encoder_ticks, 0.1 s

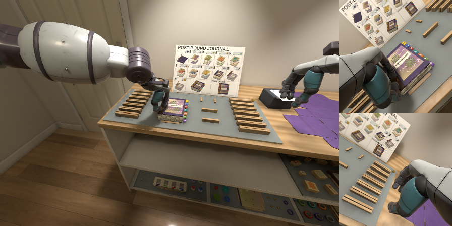R joints 150 70 -100 113 -104 71 -133, 741 -351 173, 0 0 -100, 100 0 0, 40, tips 22 28 153, 30 88 154, 6 88 154. L joints 152 49 -117 116 71 -57 60, 744 146 60, -4 3 -100, -97 25 5, 4, tips 24 -39 133, 27 -73 135, 9 -55 79. Torso joints 270. Base. Camera 265 17 412, 78 15 -61, 18 -98 0
3750,2844,912,3339,862,2855,531,40,22,28,153,30,88,154,6,88,154,3775,2605,716,3372,2852,1403,2730,4,24,-39,133,27,-73,135,9,-55,79,270,0,0,2048

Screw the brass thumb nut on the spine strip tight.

3749,2844,912,3338,862,2855,530,40,22,28,153,30,88,154,6,88,154,3756,2631,731,3338,2970,1501,2444,0,25,-46,130,28,-67,132,9,-56,79,270,0,0,2048
